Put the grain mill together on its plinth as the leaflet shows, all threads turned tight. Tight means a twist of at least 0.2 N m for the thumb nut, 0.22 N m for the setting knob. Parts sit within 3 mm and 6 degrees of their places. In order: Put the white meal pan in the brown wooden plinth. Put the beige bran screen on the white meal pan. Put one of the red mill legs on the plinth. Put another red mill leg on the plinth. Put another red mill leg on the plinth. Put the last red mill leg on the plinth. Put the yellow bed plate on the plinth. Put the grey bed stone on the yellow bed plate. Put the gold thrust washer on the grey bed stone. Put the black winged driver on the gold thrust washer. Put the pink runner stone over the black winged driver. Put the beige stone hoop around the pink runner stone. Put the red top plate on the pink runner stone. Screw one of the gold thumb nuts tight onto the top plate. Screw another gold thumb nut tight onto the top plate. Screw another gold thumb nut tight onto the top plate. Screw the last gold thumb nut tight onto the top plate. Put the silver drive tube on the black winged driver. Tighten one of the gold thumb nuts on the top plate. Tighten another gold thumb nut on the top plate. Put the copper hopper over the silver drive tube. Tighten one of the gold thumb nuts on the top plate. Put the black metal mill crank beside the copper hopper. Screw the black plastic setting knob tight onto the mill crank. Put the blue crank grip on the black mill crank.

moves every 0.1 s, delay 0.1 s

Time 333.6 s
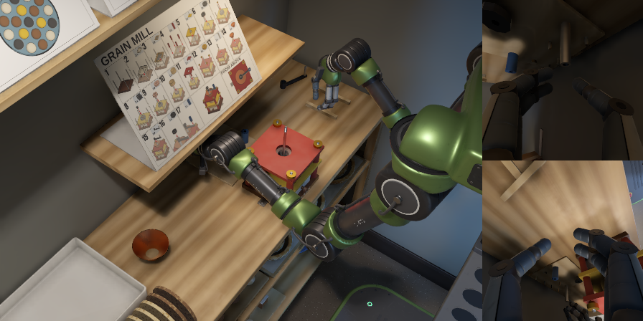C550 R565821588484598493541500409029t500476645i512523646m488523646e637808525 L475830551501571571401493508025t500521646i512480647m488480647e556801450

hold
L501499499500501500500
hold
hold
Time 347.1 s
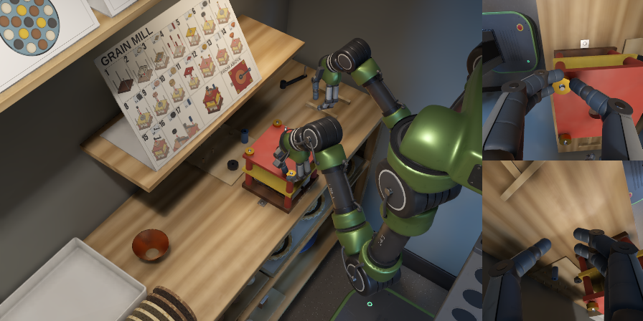C550 R565821588484598493541500409029t500476645i512523646m488523646e637808525 L536814508497600504429495570012t500517643i512493644m488483646e581809430

hold
Li500511495m500528486
hold
Lt500483493i500507497m500518493
Lt500497499i500501499m500503499
Lt500501500i500499500m500499500
Lt500502500i500498500m500498500
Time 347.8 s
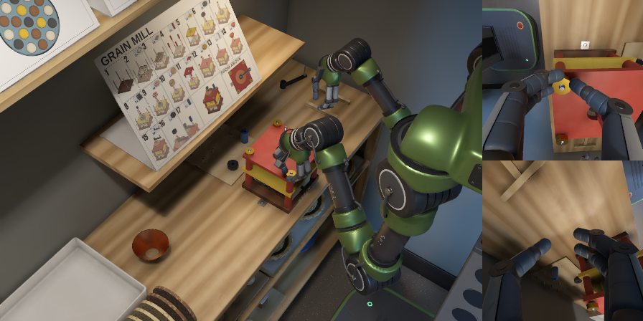C550 R565821588484598493541500409029t500476645i512523646m488523646e637808525 L537814508497600504426495567013t500518644i512493644m488483646e581809431

Lt500503500i500497500m500497500
Lt500504500i500492501m500496500
Lt500506501i500485502m500496500
Lt500505501
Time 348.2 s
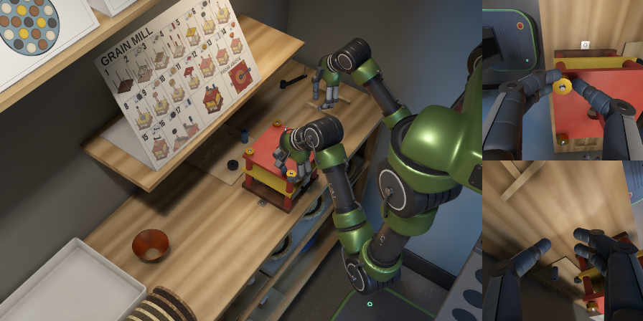C550 R565821588484598493541500409029t500476645i512523646m488523646e637808525 L537814508497600504426495567020t500522644i512489645m488479647e581809431

Lt500502501i500492501
Lt500499501
L500494500
L499481500500497500500
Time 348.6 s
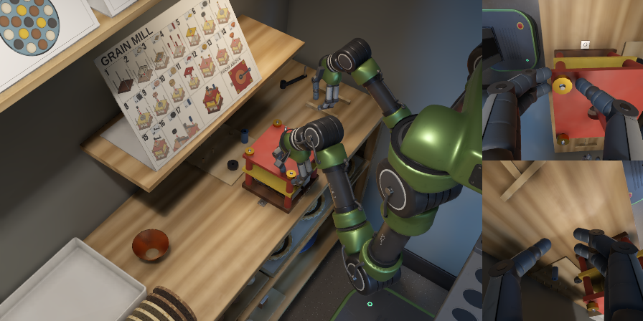C550 R565821588484598493541500409029t500476645i512523646m488523646e637808525 L537814508497600504426495567031t500525645i512477646m488476647e581809431

L494469504501491499500
L483466510502479498500
L472471518503469498500
L464481523504461499500
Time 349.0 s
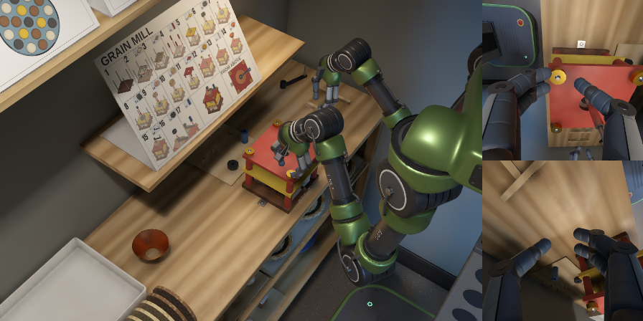C550 R565821588484598493541500409029t500476645i512523646m488523646e637808525 L535806510498600505420495560030t500524646i512477646m488476647e578808438

L460491526505458500500
L460500527505457502500
L461506529504458503500
L466512531503459504500
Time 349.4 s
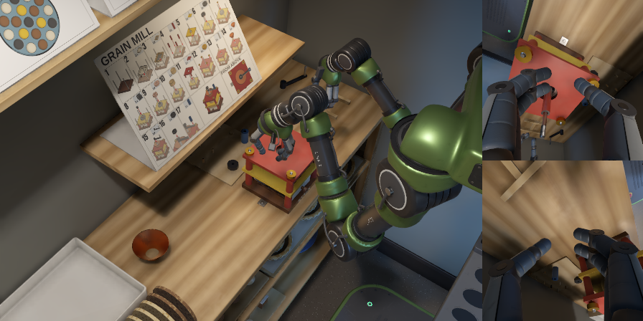C550 R565821588484598493541500409029t500476645i512523646m488523646e637808525 L520802519495599509401494512030t500524646i512477646m488476647e569803455

L472518530502464504500
L481522524499474502500
L489523516497484499500
L495521508495492495500
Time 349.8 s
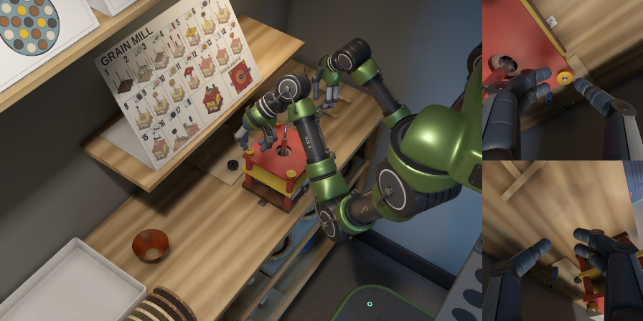C550 R565821588484598493541500409029t500476645i512523646m488523646e637808525 L511807528489599507404491475030t500524646i512477646m488476647e566799462

L498517502495497494500t500495500i500504500m500505500
hold
Lt500495500i500504500m500505500
L501501499t500500499i500504500m500505500
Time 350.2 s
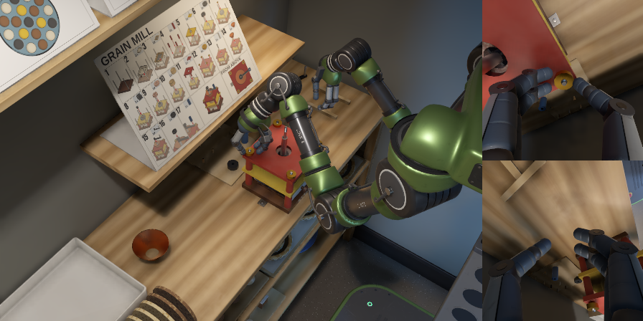C550 R565821588484598493541500409029t500476645i512523646m488523646e637808525 L510814530494600501405494469025t500522646i512480646m488479647e564797466

Li500504500m500505500
Lt500501500i500504501m500505500
Li500504500m500505500
Li500505500m500505500
Li500501500m500506500
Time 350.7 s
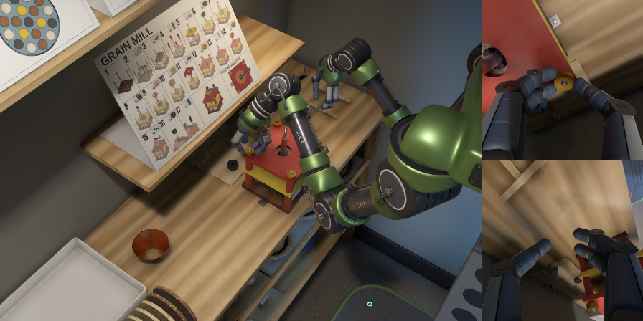C550 R565821588484598493541500409029t500476645i512523646m488523646e637808525 L510814530494600500405495469020t500524646i512485647m488487647e564797466

Lt500489496i500507497m500507497
Lt500477490i500516492m500515492
Lt500467483i500524488m500523487
Lt500468483i500524488m500524487
Lt500469484
Li500525488
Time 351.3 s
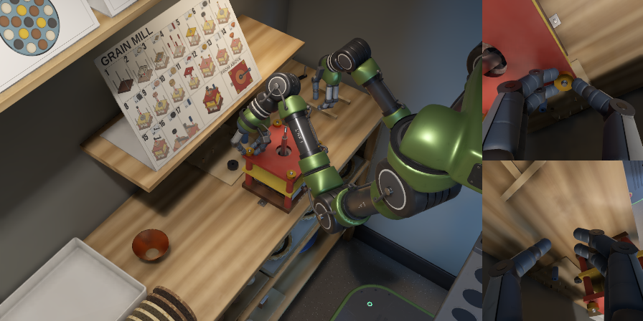C550 R565821588484598492541500409029t500476645i512523646m488523646e637808525 L510814531495600501405495470015t500520644i512487646m488489646e564797466

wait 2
L501498498500507500500
L501498498500514500500
L501498498500520500500
L501498498500522501500
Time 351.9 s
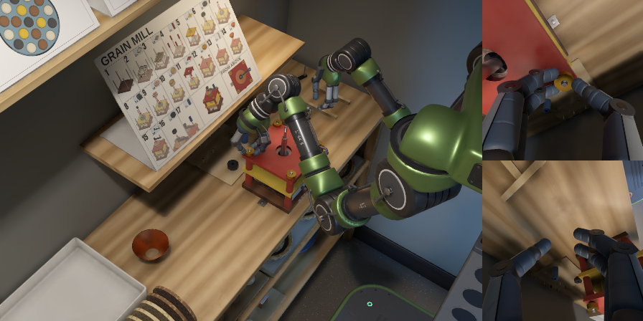C550 R565821588484598492541500409029t500476645i512523646m488523646e637808525 L510814530495600501402496479015t500520644i512487646m488490646e564798465

L501498498500522501500
L501498498500523501500
L501498498501523500500
L501498497501523500500
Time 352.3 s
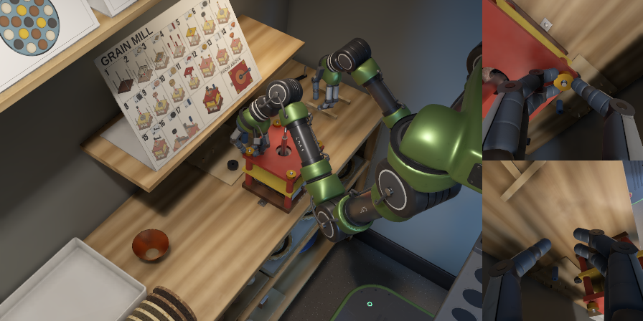C550 R565821588484598492541500409029t500476645i512523646m488523646e637808525 L510814530495600502400495504014t500520644i512487646m488491645e565800461

L501498497500523500500m500521489
L500498497500523501500
L500498497500519501500
L500498497500515501500
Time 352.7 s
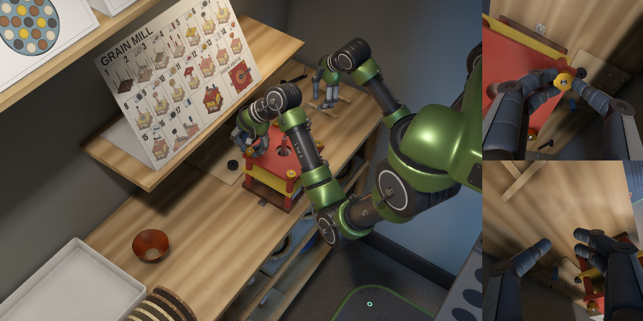C550 R565821588484598492541500409029t500476645i512523646m488523646e637808525 L510814530496600503404496528014t500520644i512486646m488491645e566801458

L500498497500511500500t500471485i500527486m500520489
L500499496500509500500
L500499496500508500500
L500499495500509500500t500472486i500529485m500517490
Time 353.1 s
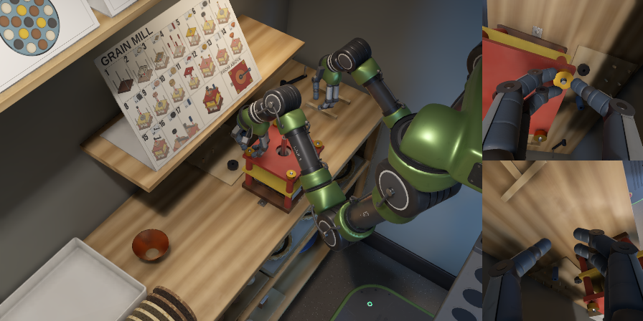C550 R565821588484598492541500409029t500476645i512523646m488523646e637808525 L510814531496600504408495540012t500519643i512485647m488494645e566802456

L499499495500513500500
L499499495500517500500
L499499494500521500500
L498502494500521500500i500527487m500515491
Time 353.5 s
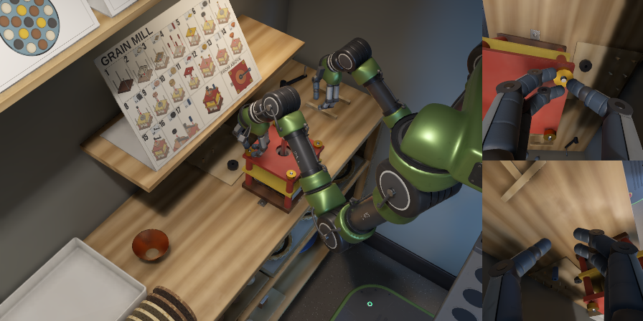C550 R566821588484598492541500409029t500476645i512523646m488523646e637808525 L510813531497600505416495554006t500514641i512484647m488497643e565802455

L497502495499515500500
L497502495499508500500
Li500529486
hold
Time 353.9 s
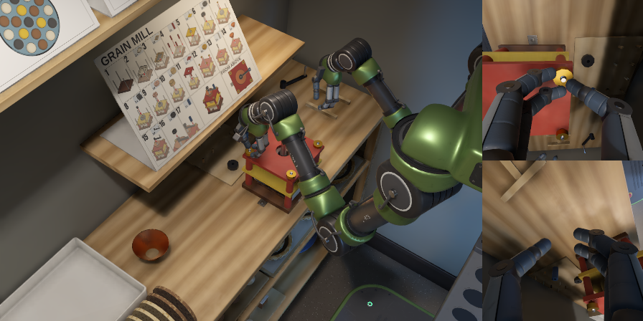C550 R566821588484598492541500409029t500476645i512523646m488523646e637808525 L510813531497600506425494566004t500513641i512484647m488499642e565803453

hold
L500500498500500500500
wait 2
L499500498
L500499498500500500500
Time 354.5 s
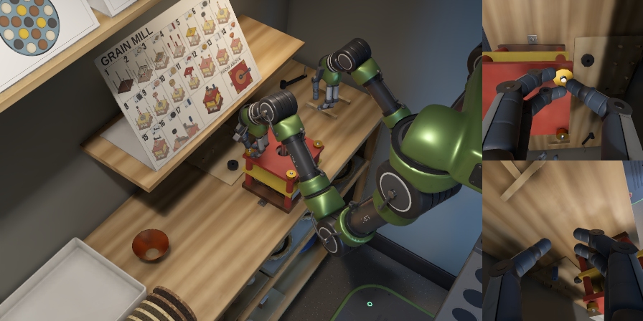C550 R565821588484598492541500409029t500476645i512523646m488523646e636808525 L511813531497600506425494566004t500513641i512484647m488499642e565803453

hold
hold
hold
L500499499500500500500
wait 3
Lt500481491i500524489m500510494
Lt500493497i500509497m500504498
Lt500501500i500499500m500499500
Lt500502500i500498500m500498500
Lt500504500i500498499m500496500
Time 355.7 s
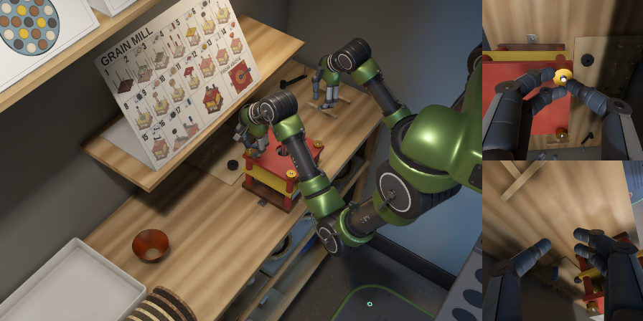C550 R565821588484598493541500409029t500476645i512523646m488523646e637808525 L511813531497600507425494566005t500513641i512482648m488499642e565803453

Lt500505501i500497500m500495501
Lt500511503i500494499m500484503
Lt500512504i500495500m500483504
L501500498t500508503i500497499m500481504
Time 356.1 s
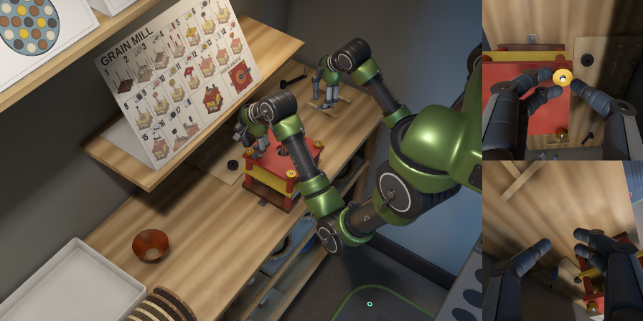C550 R565821588484598493541500409029t500476645i512523646m488523646e637808525 L510813531497600507425494566020t500521643i512477647m488490643e565803453

Lt500502501m500489502
L501499498501500501500t500498501i500501500m500495501
L500493497504501506500
L501484494508501513500
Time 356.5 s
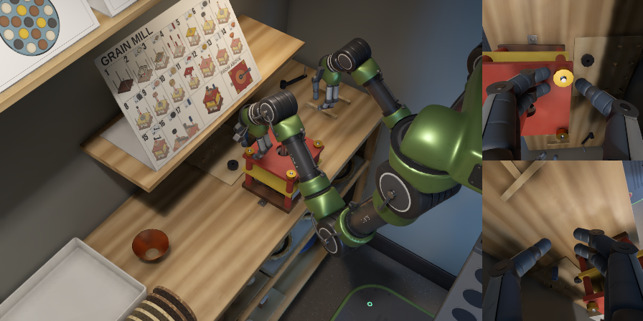C550 R565821588484598493541500409029t500476645i512523646m488523646e637808525 L510813531497600507425493566032t500525645i512476647m488476646e565803453

L510472489509496513500
L523461484508491508500
L531451486506484502500t500501500
L534444491505478498500
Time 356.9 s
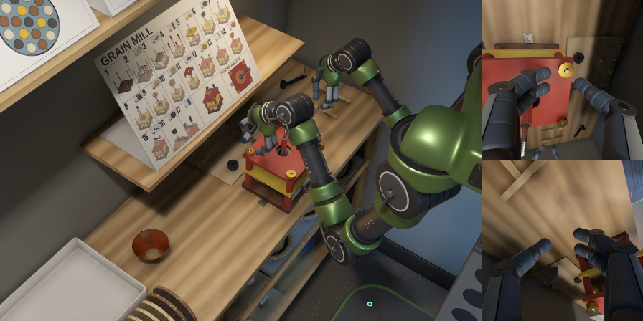C550 R565821588484598493541500409029t500476645i512523646m488523646e637808525 L516801527483597516422477558031t500524646i512477647m488476647e571805449

L535443507505472495500
L535449522505467493500
L535468538505463493500
L533492549504462493500
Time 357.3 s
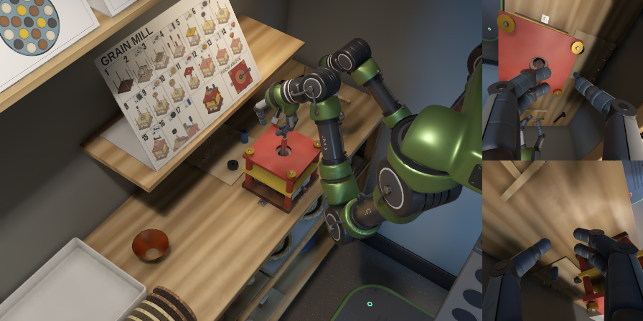C550 R565821588484598493541500409029t500476645i512523646m488523646e637808525 L525786531484597516407479532031t500525646i512477647m488476647e570801460

L526518552503464495500
L516538549502467496500
L505550543501471496500
L497555538499474496500
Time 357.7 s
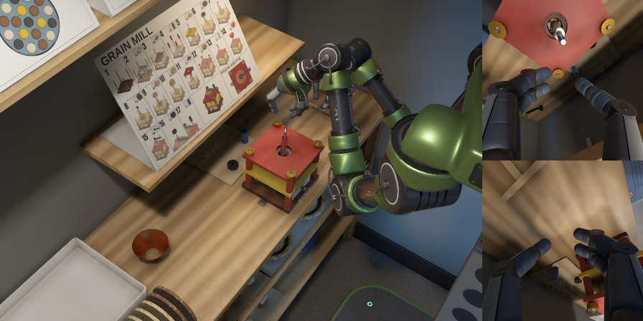C550 R565821588484598493541500409029t500476645i512523646m488523646e637808525 L533792548484598512402485491032t500525646i512477647m488476647e573794475

L493550529497479494500
L494542520496485493500
L496532511495491492500
L498524504494496492500t500496500i500504500m500503500
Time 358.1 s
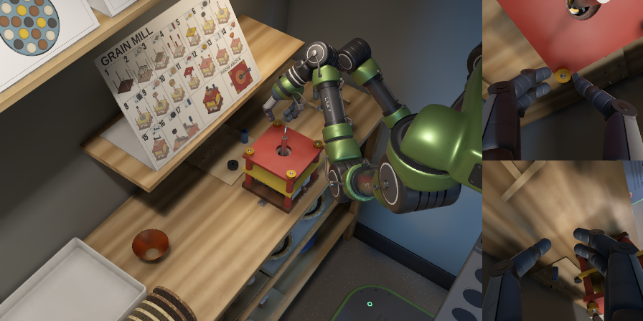C550 R565821588484598493541500409029t500476645i512523646m488523646e637808525 L531810558489599504406491468032t500525646i512477647m488476647e572788483

L499514500495499494500t500495500i500506500m500505500
L500506498498500496500t500495500i500506500m500505500
Lt500500499i500506500m500505500
Lt500501500i500506500m500505500
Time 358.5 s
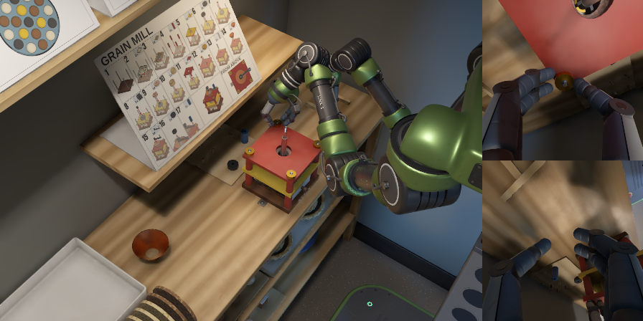C550 R565821588484598493541500409029t500476645i512523646m488523646e637808525 L531814558494600500406495467024t500522646i512482647m488481647e570786484

Li500506500m500505500
L501500499500500500500i500506500m500505500
Li500506500m500505500
Li500506500m500505500
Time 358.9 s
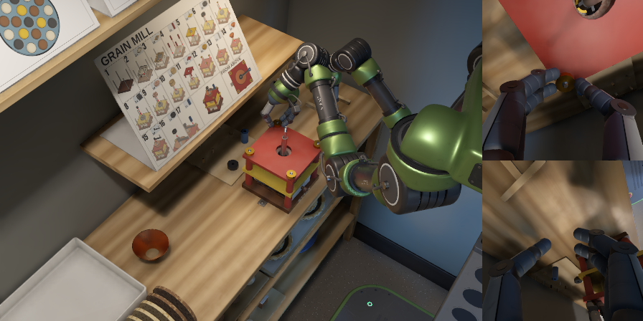C550 R565821588484598492541500409029t500476645i512523646m488523646e637808525 L531814558495600500406495467020t500524646i512488647m488486647e570786484

Li500501499m500505500
Lt500488496i500510496m500508497
Lt500475490i500518491m500516492
Lt500471487i500522489m500519490
Lt500476490i500519491m500516492
hold
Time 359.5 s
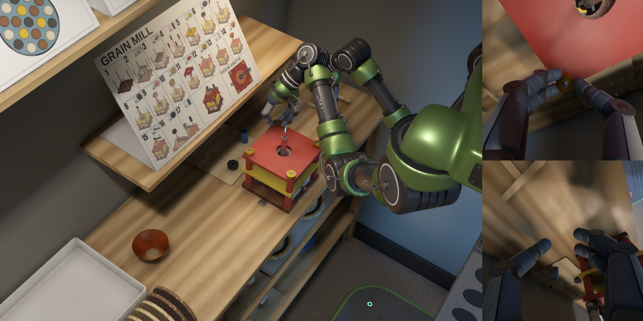C550 R565821588484598492541500409029t500476645i512523646m488523646e637808525 L531814558495600500406495467015t500522645i512491647m488489646e570786484

hold
L500499498500508500500m500517492
L500499498500516500500
L500499498500522500500
L500499498500524501500t500476489i500520490m500518491
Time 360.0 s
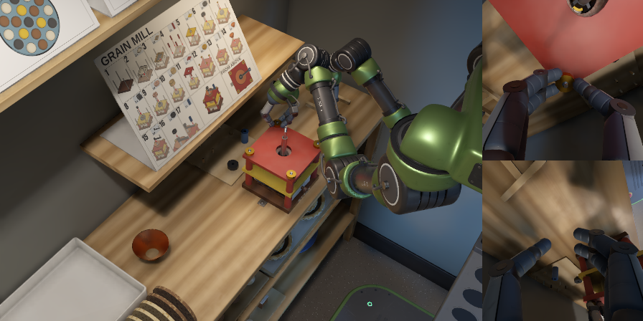C550 R565821588484598492541500409029t500476645i512523646m488523646e637808525 L531814558495600500403496477015t500522645i512491647m488489646e570787483

L500499498500524501500t500473487i500523488m500520490
L500499498500524501500t500470485i500525486m500522489
L501499497500520500500t500469484i500528485m500522488
L501499497501515500500
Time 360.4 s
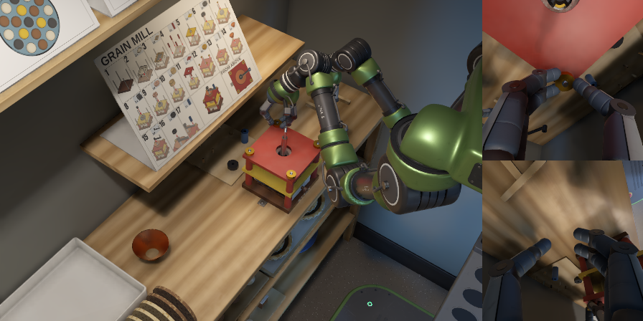C550 R565821588484598492541500409029t500476645i512523646m488523646e637808525 L531814558495600501400495503015t500522645i512489647m488490646e571790479

L500499498500495500500i500528484
hold
hold
hold
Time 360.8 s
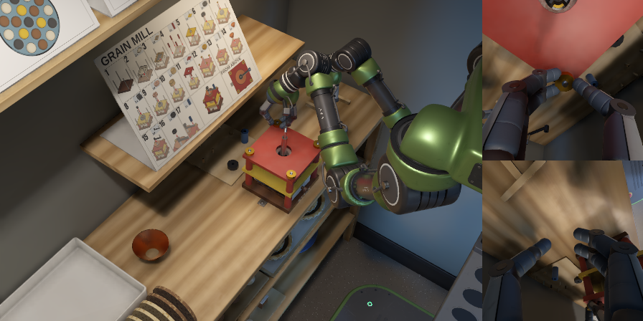C550 R565821588484598492541500409029t500476645i512523646m488523646e637808525 L531814558495600501400495501014t500521644i512490647m488490646e571791479

hold
Lt500482493i500516493m500513494
Lt500498500i500502500m500501500
Lt500501500i500499500m500499500
Lt500502500i500498500m500498500
Lt500503499i500497499m500497499
Lt500505500i500492499m500491500
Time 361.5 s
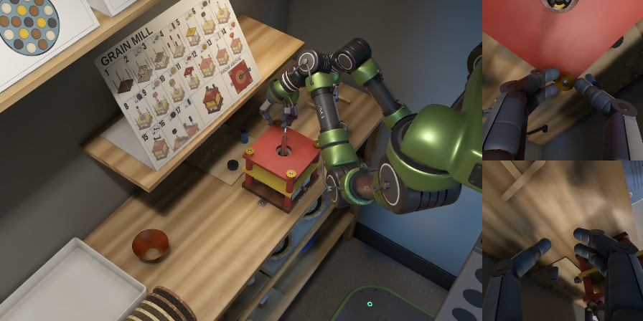C550 R565821588484598492541500409029t500476645i512523646m488523646e637808525 L531814558495600501400495501020t500524645i512487647m488488646e571790479

Lt500506500i500487499m500488500
Lt500503501i500490500m500489500
L501495499503500504500t500499501i500495500m500495500
L502486498509500511500t500496500
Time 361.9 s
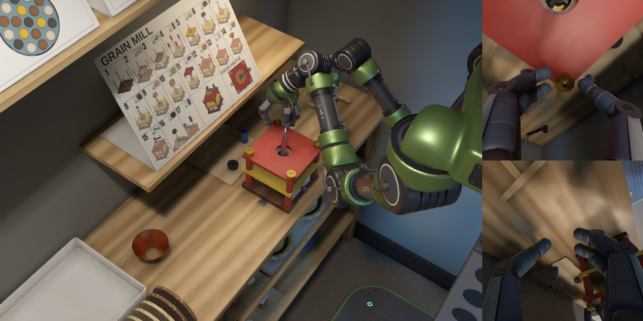C550 R565821588484598493541500409029t500476645i512523646m488523646e637808525 L531814558495600501400495501036t500529645i512476647m488476646e571790479

L502477493514496512500t500506500i500490500m500490500
L499470483517487505500t500516500i500481500m500482500
L491470475520479494500t500524500i500475500m500475500
L480478470523473486500t500527500i500473500m500473500
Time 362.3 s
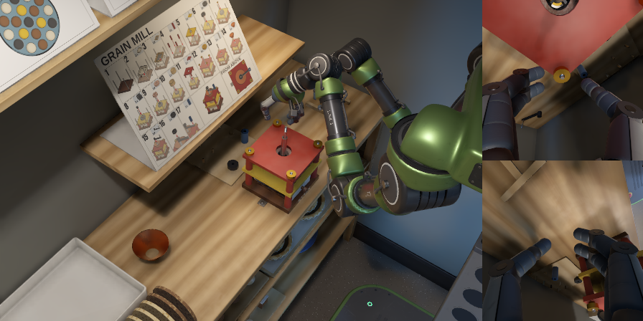C550 R565821588484598492541500409029t500476645i512523646m488523646e637808525 L530805555486597518402488487064t500542646i512460647m488460647e573795473

L470489470524470483500t500524500i500475500m500475500
L462498471525468482500
L456505473525467483500
L452511474525466483500
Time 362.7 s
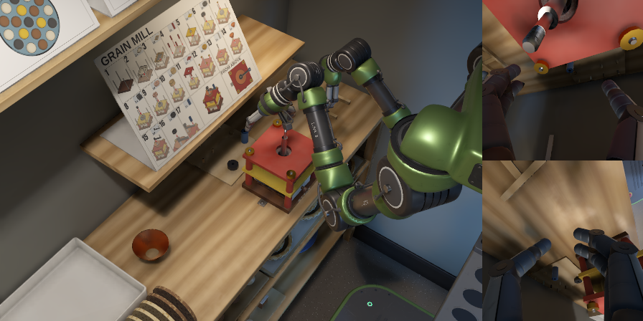C550 R565821588484598492541500409029t500476645i512523646m488523646e637808525 L521803547494592539410512458110t500564646i512437647m488437647e568797467

L451517474523464483500t500501500
L452521474521463483500
L455525473518462483500
L459527473517461484500
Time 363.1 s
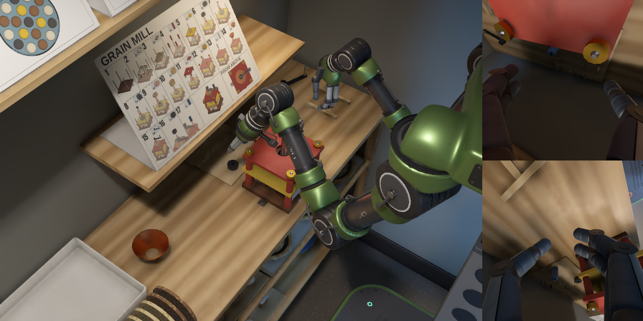C550 R565821588484598493541500409029t500476645i512523646m488523646e637808525 L505809539490580559439542433113t500566646i512435647m488436647e563801457

L463527473516460484500
L467527472515460485500
L470525472514459486500
L473524471513459486500
